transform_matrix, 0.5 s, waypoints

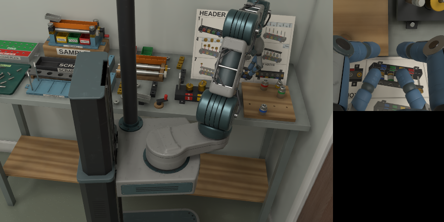R 417 409 109, -1 -1 -100, -57 82 0, 39, tips 0 -29 157, 29 0 157, 0 29 158, -29 0 158. Base. Camera -25 -837 963, 7 75 -65, 100 -7 3
matrix: -0.823 -0.568 -0.008 0.417 -0.568 0.823 -0.006 0.409 0.010 -0.001 -1.000 0.109; gripper: 0.039; thumb: 0.000 -0.029 0.157; index: 0.029 0.000 0.157; middle: 0.000 0.029 0.158; ring: -0.029 0.000 0.158
base: 0.000 0.000 0.000

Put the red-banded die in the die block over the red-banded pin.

matrix: -0.828 -0.561 0.001 0.507 -0.561 0.828 -0.005 0.389 0.002 -0.004 -1.000 0.097; gripper: 0.040; middle: 0.000 0.030 0.158
